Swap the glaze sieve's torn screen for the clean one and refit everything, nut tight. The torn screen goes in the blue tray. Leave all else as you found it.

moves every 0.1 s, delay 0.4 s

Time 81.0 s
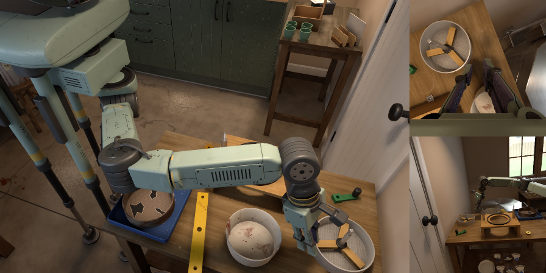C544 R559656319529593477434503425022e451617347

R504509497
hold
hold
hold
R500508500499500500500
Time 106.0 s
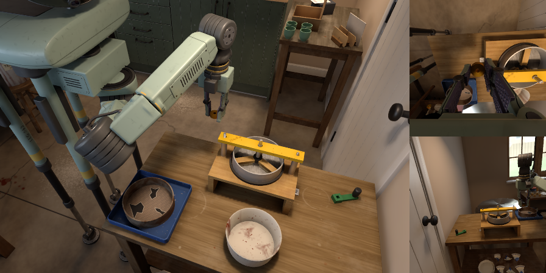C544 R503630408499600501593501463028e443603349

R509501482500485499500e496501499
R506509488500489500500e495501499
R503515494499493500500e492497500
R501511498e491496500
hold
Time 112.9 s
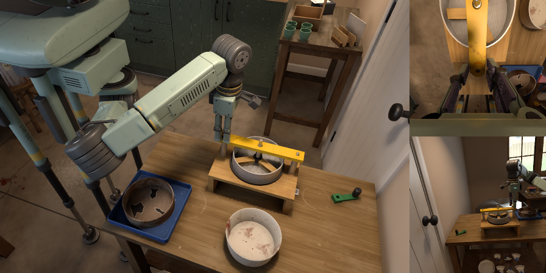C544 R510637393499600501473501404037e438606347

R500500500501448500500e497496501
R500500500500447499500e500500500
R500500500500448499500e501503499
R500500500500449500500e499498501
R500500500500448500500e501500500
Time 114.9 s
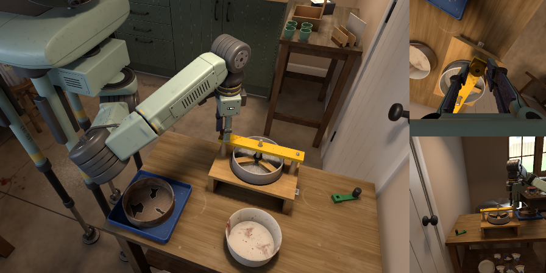C544 R510637393500600501487499599037e440608347

hold
hold
hold
hold
hold
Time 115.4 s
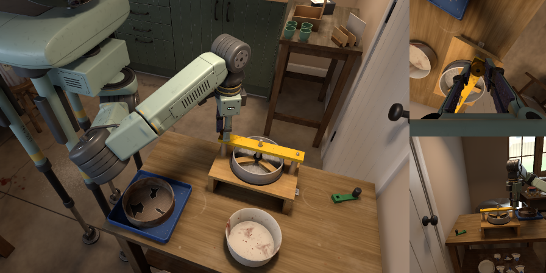C544 R510636393500600501486499599029e440608347

R500500501501505500500
R500500501501517500500
R500500501500530500500
R500500501500541500500e486477508
R500500501500549501500
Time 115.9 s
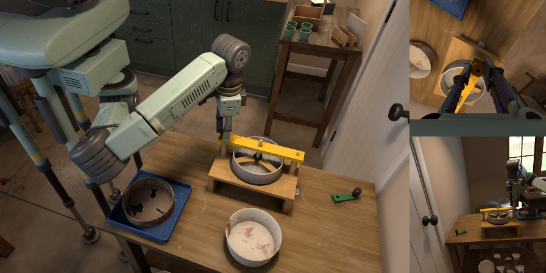C544 R510636393500600500487500599028e440608347

R500500501500554501500e488478509
R500500501500553500500e494490504
R500500501500553500500e499497501
R500500501500552501500e503502499
R500500501500553501500e503504499
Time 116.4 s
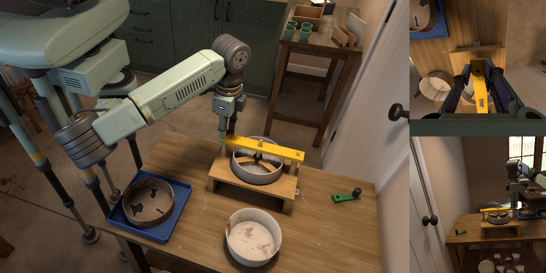C544 R510637393500600501544500590028e434599350

R500500501500553501500e501498502
R501500501500554501500e501498501
R501500501500553501500e503500500
R501500501500553501500e502500500
R501500501500553501500e502500500
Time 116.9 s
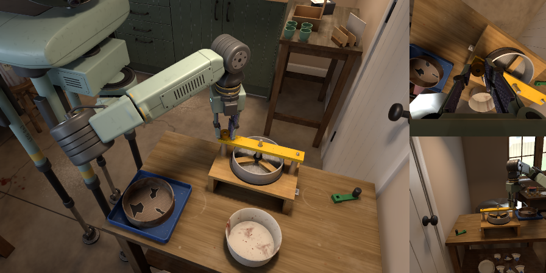C544 R510637393500600501599500516028e433598350

R501500501500554501500e501499501
R501500501500553501500e500498501
R501500500500553501500e500499500
R501500500500552501500e502503498
R500500500500553500500e502505498
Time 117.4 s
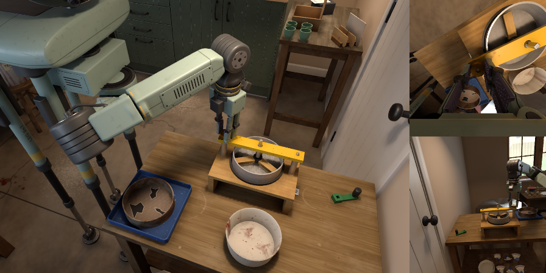C544 R510637393500600500561500421028e433597351

R500500500500553500500e499500500
R500500500500552501500e499498501
R500500500500554501500e500500500
R500500500500552501500e500500500
R500500500500553501500e500500500
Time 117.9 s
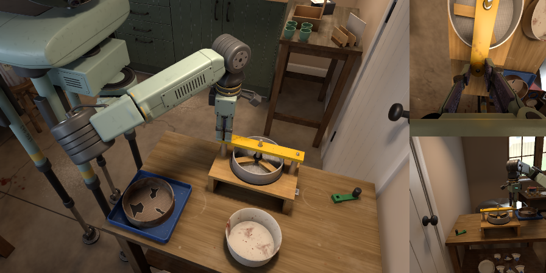C544 R510637393499600501470500405028e433597351

R500500500500553501500e502502499
R500500500500553501500e500498501
R500500500499552501500e499496502
R500500501499550501500
R500500501500541501500e496490505
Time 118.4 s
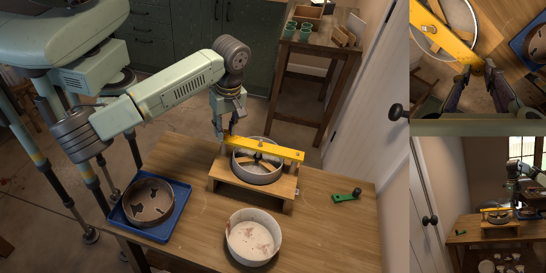C544 R510637393500600501404500472028e433597351

R500500501500529501500e501502498
R500500501500515501500
hold
hold
R500500501501500500510
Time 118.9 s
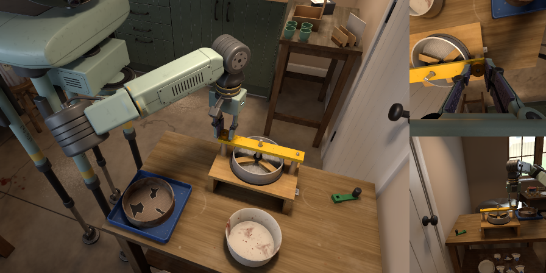C544 R510637393500600501416500554028e431594352

R500500501501500500509
hold
hold
R500500499500499501500
R499500499500489500500
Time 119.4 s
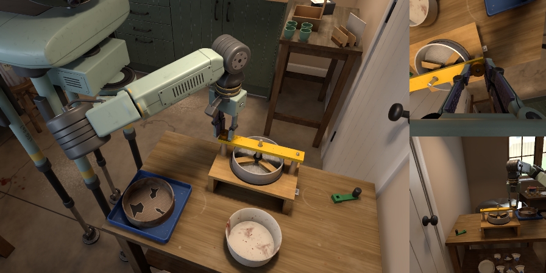C544 R510637393500600501420499561031e432595352

R500500500500477500500
R500500500500464500500e512520491
R500500500500454500500
R500501500500449499500e513522492
R500500500500448499500e507511496
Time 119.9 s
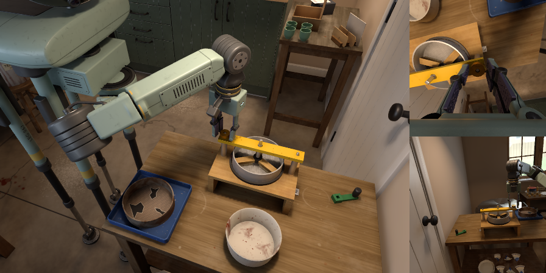C544 R510637393500600501417499555037e432596351

R500500500500447500500e501501500
R500500500500447500500e501500500
R500500500500447499500e501501500
R500500500501447499500e498499500
R500500500500448500500e500500500
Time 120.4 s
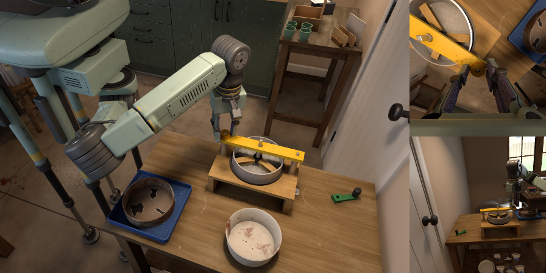C544 R510637393499600501405500468037e438606347

R500500500500447500500e502501500
R500500500500447500500e499499500
R500500500501447499500e499500500
R500500500501448499500e500501500
R500500500500448500500e499498500
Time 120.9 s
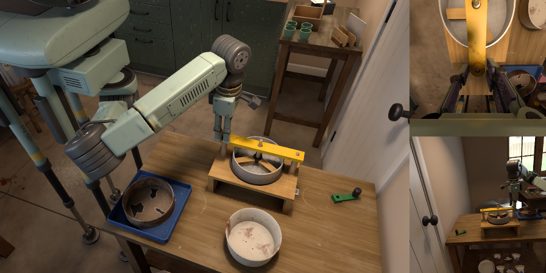C544 R510637393499600501473500404037e438606347

R500500500500447500500e501499500
R500500500500447499500e501501500
R500500500501448499500e499501500
R500500500500448500500e500500500
R500500500500448500500e501500500
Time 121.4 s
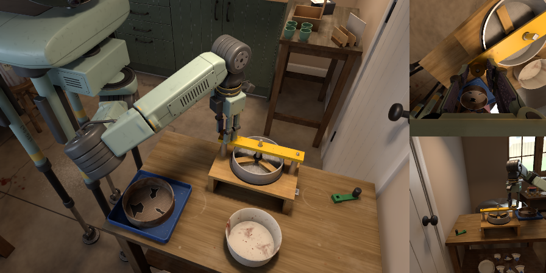C544 R510637393499600501564501423037e438605347

R500500500500447500500e499498501
R500500500501447499500e500501500
R500500500501448499500e501503499
R500500500500448500500e499498500
R500500500500447500500e499499500
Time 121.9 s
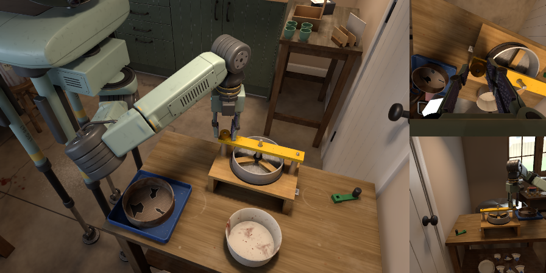C544 R510637393499600501600501510037e438606347

R500500500500447499500e501501500
R501500500500447499500e499499500
R500500500500454500500e502503499
R500500500500464500500
R500500500500478500500
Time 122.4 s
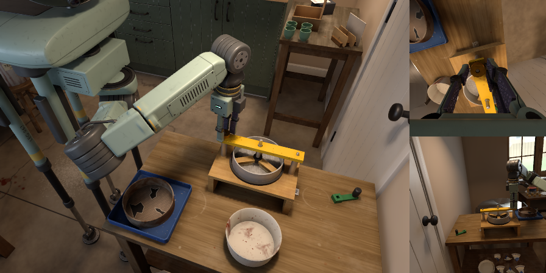C544 R510637393499600501549499587037e438606347

R500500500500492500500
hold
R500500500500500500483
hold
hold
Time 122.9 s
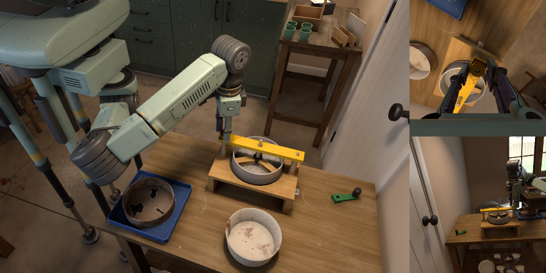C544 R510637393500600501487499599037e440609346

hold
hold
hold
hold
hold
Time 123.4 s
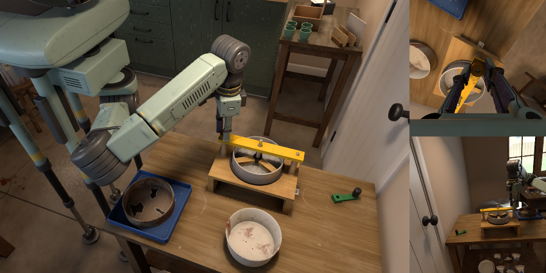C544 R510637393500600501486499599029e440609346

hold
R500500500500510500500
R500500501500524500500e491486504
R500500501500537500500
R500500501500546501500
R500500500500550501500
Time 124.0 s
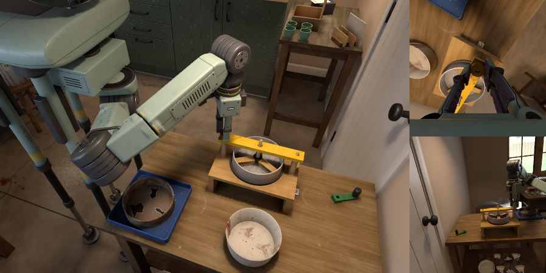C544 R510637393500600501487499599028e440609346

R500500501500552501500e490483507
R500500501500553500500e495489505
R500500501500552501500e498494503
R500500501500553501500e501500500
R500500501499553501500e504504498
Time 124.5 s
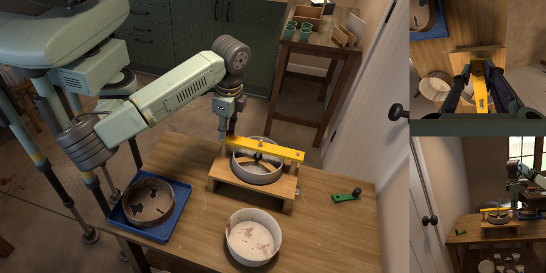C544 R510637393500600501552499585028e434600350

R500500501499552501500e504502499
R500500501500553501500e501498501
R500500501500552501500e501498501
R500500501500552501500e502499501
R500500501501552501500e502501500
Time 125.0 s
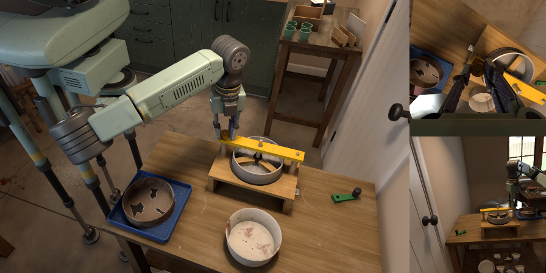C544 R510637393500600501600500505028e433597350

R500500500501553501500e502502499
R500500500501553501500e504505498
R500500500501552501500e501499501
R500500500501552501500e500497502
R500500500500553501500e501501500
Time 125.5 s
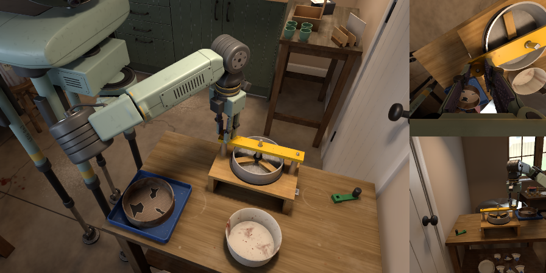C544 R510637393500600500561500421028e433597351

R500500500500552501500e502503499
R500500500500553501500e501501499
R500500500500553500500e501502499
R500500500500552500500e499500500
R500500500500551501500e499497502
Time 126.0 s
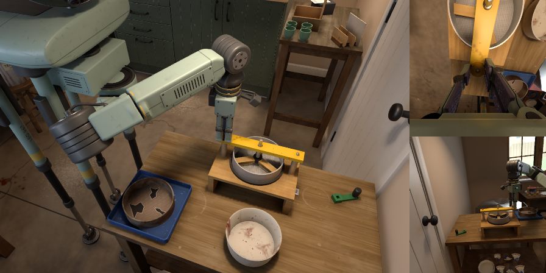C544 R510637393499600501469500405028e433597351

R500500500500553501500e500498501
R500500500500553501500e503503499
R500500500500552501500e500496502
R500500500500546501500
R500500500500537501500e495487507
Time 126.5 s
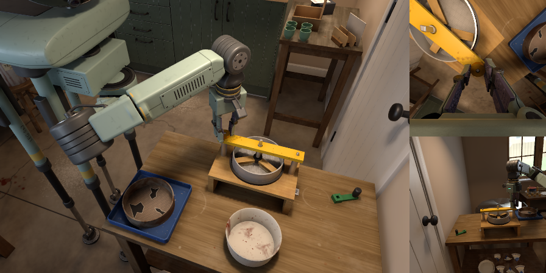C544 R510637393500600501408500462028e433597351

R500500500500522501500e501497502
hold
hold
hold
R500500500500500501510
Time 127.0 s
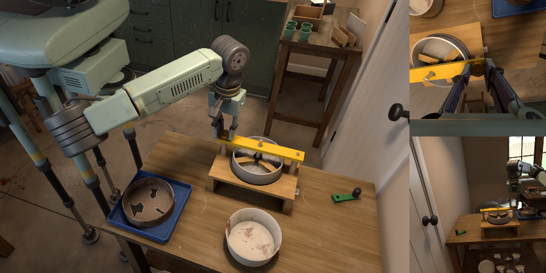C544 R510637393501600501416500554028e431594352

R500500500500500501509
hold
hold
R500500500500495500500
R500500500500483500500
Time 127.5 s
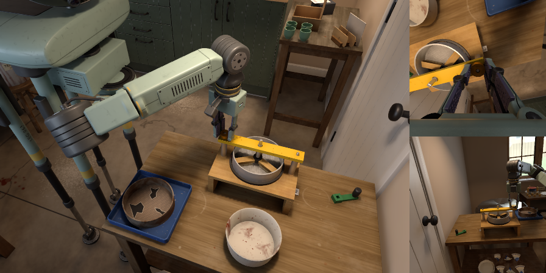C544 R510637393500600501420500561030e431594352

R500500500500470500500
R500500500501458500500
R500500500501451500500e516528489
R500501500500448500500e513522492
R500501500500449499500e508512496
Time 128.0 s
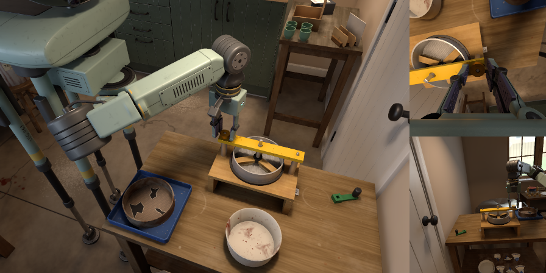C544 R510637393500600501411499546037e432595352

R500500500500448499500e502502499
R500500500500447499500e499497501
R500500500500447500500e501501500
R500500500500448500500e501501500
R500500500500448500500e499497501
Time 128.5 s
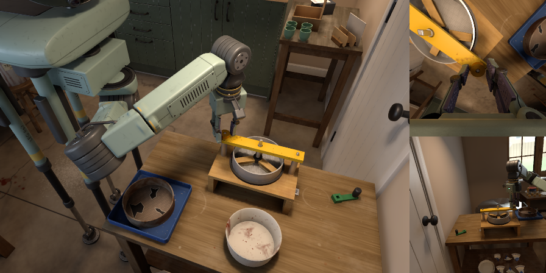C544 R510637393499600501405500468037e438606347

R500499500500447499500e500500500
R500500500501448499500e500501500
R500500500501448500500e499498501
R500500500500448500500e501500500
R500500500500448499500e500500500
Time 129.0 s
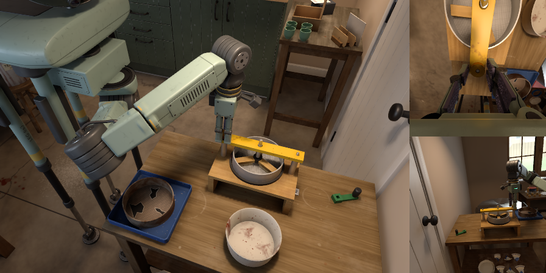C544 R510637393499600501483500401037e438605347

R500500500500449499500e498499500
R500500500500448500500e501502499
R500500500500447500500e501501500
R500500500501448500500e498497501
R500500500501448500500e499501499
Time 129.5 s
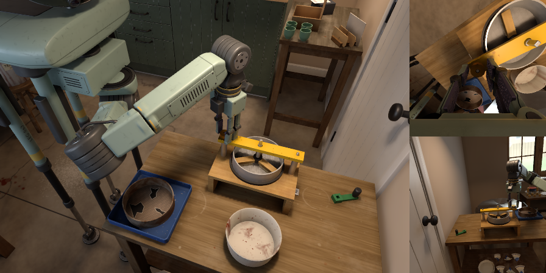C544 R510637393500600501571501430037e438606347

R500500500500448499500e500501499
R500500500500447499500e499499500
R500500500500447500500e501501500
R500500500500448500500e500501500
R500500500500447499500e498498501
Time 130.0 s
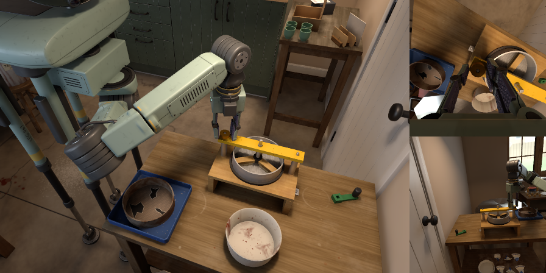C544 R510637393499600501598500519037e438606347

R500499500500448499500e500500500
R500500500500451500500e500499500
R500501500501458500500e503502500
R500500500500471500500
R500500500500485500500
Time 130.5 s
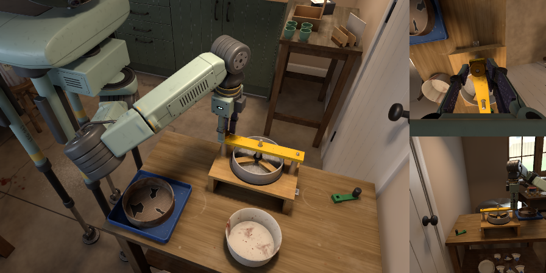C544 R510637393500600501549499587037e438606347

hold
hold
R500500500500500500483
hold
hold
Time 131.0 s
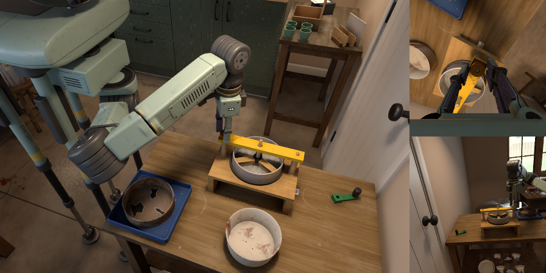C544 R510637393500600501486499599037e439608347

hold
hold
hold
hold
hold
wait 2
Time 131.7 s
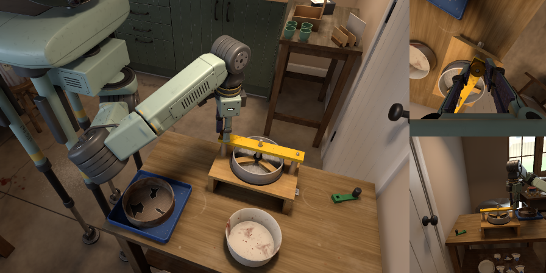C544 R510637393500600501486499599031e439608347

R500500501500505500490
R500500501500519500500
R500500501500533500500e488481506
R500500501500543500500
R500500501500549501500
